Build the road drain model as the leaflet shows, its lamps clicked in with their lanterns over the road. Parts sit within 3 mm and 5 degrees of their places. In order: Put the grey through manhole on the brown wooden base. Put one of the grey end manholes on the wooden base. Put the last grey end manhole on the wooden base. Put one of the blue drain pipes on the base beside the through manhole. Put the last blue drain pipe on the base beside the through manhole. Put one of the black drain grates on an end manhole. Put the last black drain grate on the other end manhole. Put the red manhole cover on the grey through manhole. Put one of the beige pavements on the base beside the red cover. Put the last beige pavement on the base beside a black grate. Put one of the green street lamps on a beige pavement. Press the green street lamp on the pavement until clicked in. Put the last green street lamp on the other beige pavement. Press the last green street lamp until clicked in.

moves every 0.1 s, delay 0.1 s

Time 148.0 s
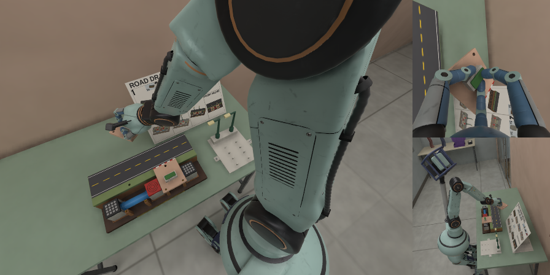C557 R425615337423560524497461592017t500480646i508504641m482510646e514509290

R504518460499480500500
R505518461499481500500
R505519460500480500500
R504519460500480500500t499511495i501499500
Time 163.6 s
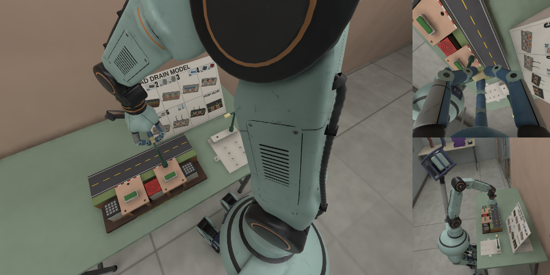C557 R449620330501600497549502587015t500484645i513507645m487507646e510510291

hold
R501500500
Rt500510495i491494495m510492493
Rt500503498i497498498m504497498
Rt500499500i501501500m499500500
Rt500497500i503502500m498501500
Rt500497500m498501500
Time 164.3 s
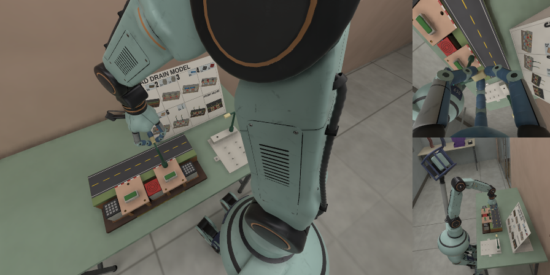C557 R449620330501600497549502587018t500482645i515508645m485508646e510510291

Rm498501500
hold
Ri502501500m497502500
Rt500499501i502502501
Rm498502500
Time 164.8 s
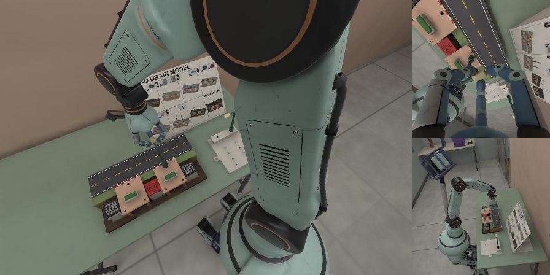C557 R449620330501600497549502587025t500479646i518510645m482510646e510510291

Rt500498501
R500499501i501501501
R500496501
R500492500t500505500i496498500m503498500
R500489499t500505500
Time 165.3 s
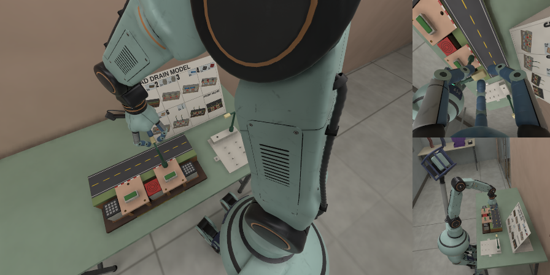C557 R450619330501600497549502587028t500478647i519511647m481511646e511510291

R501489498t500505500i495497500m503498501
R503491494t500505500i496497500m503498500
R506494490t500505500i496497500m504498500
R508497486t500505500i495497500m505498500
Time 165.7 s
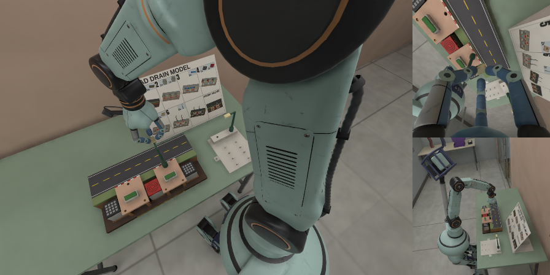C557 R450614328501600497549502587016t500485647i513508647m485508647e514508288

R509499484t500505500i495497500m504498500
R509502486t500505500i495497500m504498500
R507503489t500505500i495497500m504497500
R504504493t500505500i495497500m504497500
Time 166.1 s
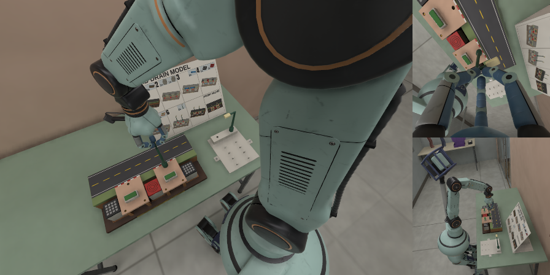C557 R454614322501600498549501587005t500490647i509505647m489506647e518507286

R502504496t500504500m505497500
R501505499m505497500
R500506500t500505498i494496497m504498498
R500507500t500506497i494496496m505497496
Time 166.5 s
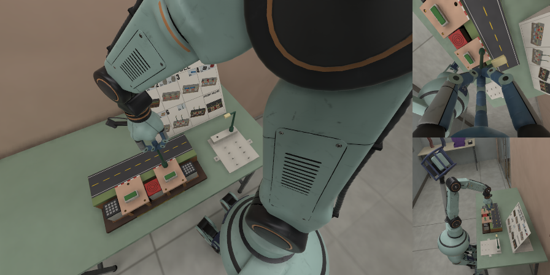C557 R455616320501600498549502587000t500493648i506504648m492504648e518507285

R500510500
R500512500m506497497
R501513500t500509496i492495497m509496496
R501514499t500514493i487491493m516492491
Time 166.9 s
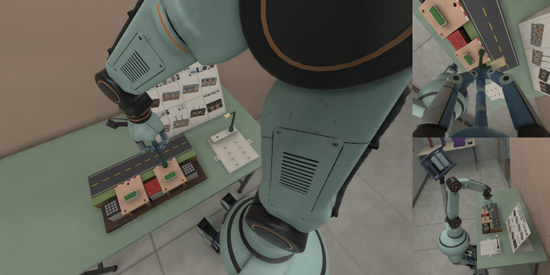C557 R454617321500600498549502587000t500493648i503503645m491504647e517507286

Rt500518490i483489489m520490486
Rt500516491i484490491m518491488
R502510499t500516491m519491488
R502507498t500517490i483489490m520490487
R501504499
R501502499
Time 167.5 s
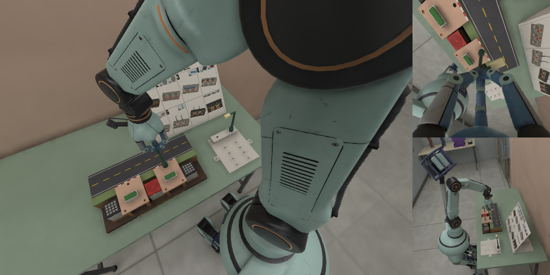C557 R455617321500600498549502587000t500494647i503503645m493503647e518507285

R501499499
R501497499
R500495500i482488487
hold
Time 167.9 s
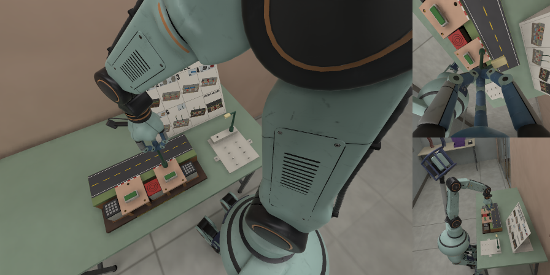C557 R455616320501600497549502587000t500494647i504504646m493503647e519506285

hold
hold
R503493504502496503500
R505486508504493507500t500514493i485490490m516492490
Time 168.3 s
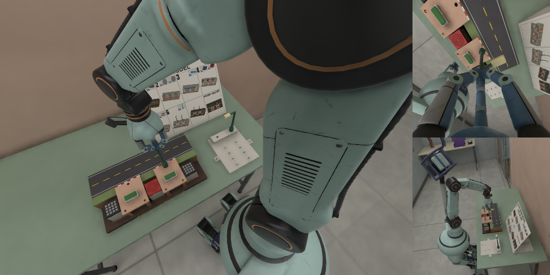C557 R455615320501600497549502587000t500494647i504504646m493503647e519506285

R508489513507491509500t500507496i494495496m507497496
R510495517509490510500t500504497i496497498m504498497
R510497518511490511500t500498498i502501499m499501498
R510498518512490510500t500487499i512507500m490506499
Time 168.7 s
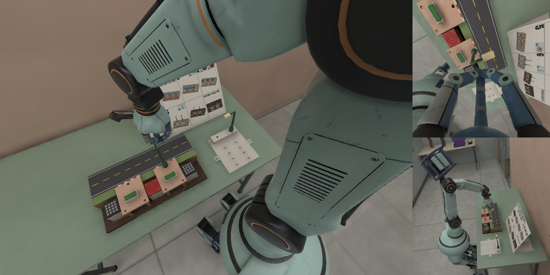C557 R458611327486599508536498593000t500492647i504504647m492503647e529504278

R511499518513490508500t500480499i519511500m485510500
R512500518514490507500t500483500m486509501
R512501517515490506500
R513501517515490505500i504502500
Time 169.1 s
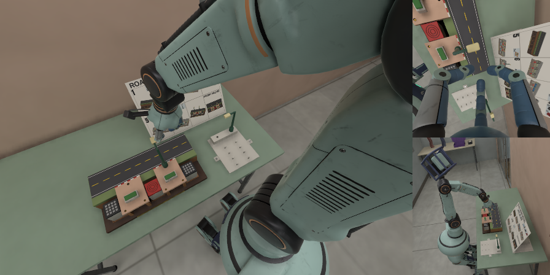C557 R462610335473594522524485596032t500475646i519513647m479511646e534503273

R514501518516490503500m499501500
R514501519516490500500i501499500
R515502519515490498500t500501500i500499500m501500500
R517502520515490496500i500499500
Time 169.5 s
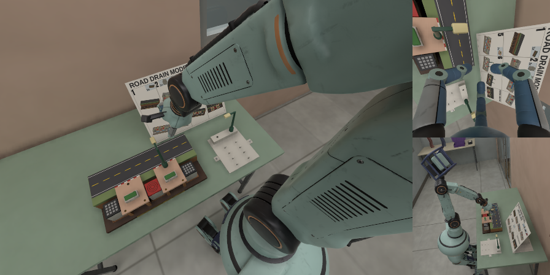C557 R467610343464585538510463593039t500472646i523514647m476513647e537503269

R519503519514490494500
R521503519513490491500
R523503520511490489500
R523503519509490488500
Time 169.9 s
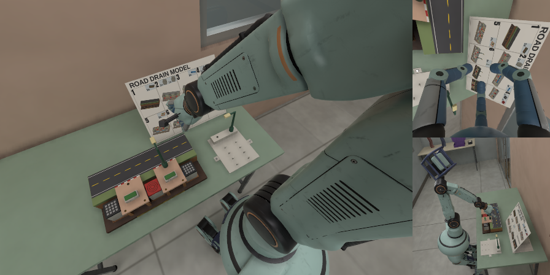C557 R475611352464579549492445583038t500473646i523514647m477513647e535503268

R525503517506490486500
R525503516503490485500
R525503515500490485500
R525503514498490485500
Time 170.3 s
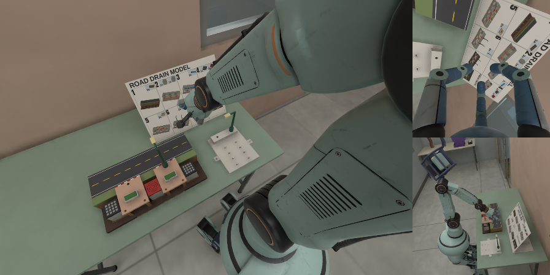C557 R486613360474582552464442573038t500473646i523514647m477513647e532503270

R524504512496490485500
R524504510494490486500
R523504509492490487500
R521503508490490488500
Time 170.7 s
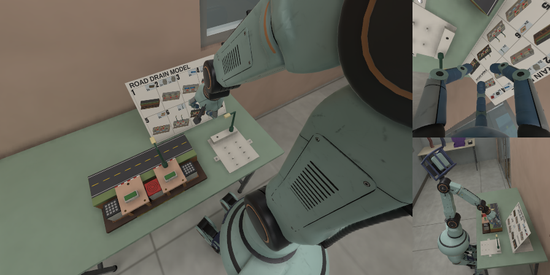C557 R496614364484588544444455570038t500473646i523514647m477513647e529504273

R521504507489490489500
R521504507488490490500
R521505506487490491500
R520506506486490493500
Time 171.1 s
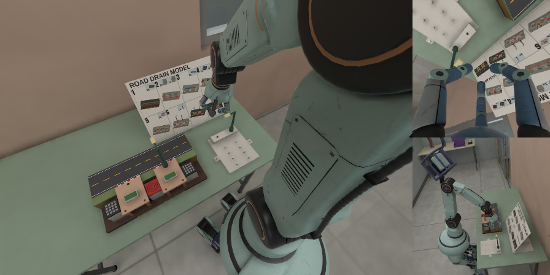C557 R507616367494597524426480564038t500473646i523514647m477513647e525505284

R521507505486489495500
R519509505487489496500
R514513503490491497500
R508516502494494499500
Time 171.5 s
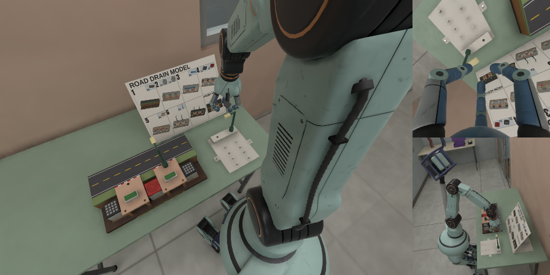C557 R515620368499600506416496555038t500473646i523514647m477513647e524507293

R503511501497497499500
hold
hold
hold
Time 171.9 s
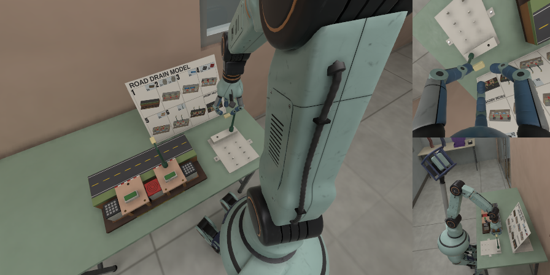C557 R517624369500600500413500550038t500473646i523514647m477513647e523509299

hold
R501504500
R501508499
R501510499500500501500
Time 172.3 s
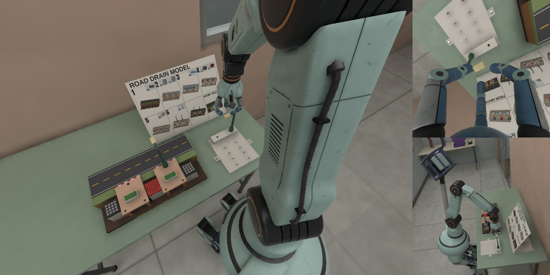C557 R517626369500600500413500550038t500473646i523514647m477513647e523510300

R501511499
R501511500501500500500
R500511500
R500510500
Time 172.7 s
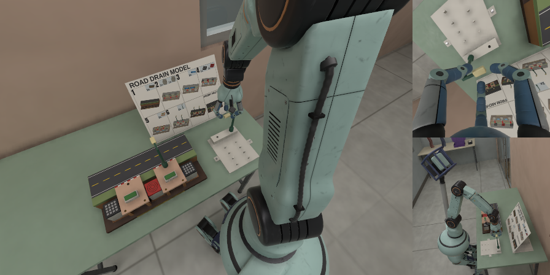C557 R517631369500600500413499550038t500473646i523514647m477513647e523511302

R500508500
R500504500
hold
hold
